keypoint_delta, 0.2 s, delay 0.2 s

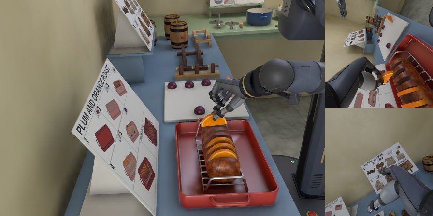R 134 161 1424, -53 35 -77, -83 -5 55, 96, tips 15 -12 123, 21 106 124, 4 106 125, -13 107 122, -28 104 102. L 122 438 718, -59 81 1, 9 8 -99, 0, tips 15 -38 125, 16 -56 126, 6 -44 65, -10 -41 58, -21 -40 53. Base. Camera 591, -3 50 87, 100 6 0

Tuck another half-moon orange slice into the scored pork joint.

R500500500 L511513470499501512502501512t501492498i501507498m500500501r500500500l500500500 B500500500
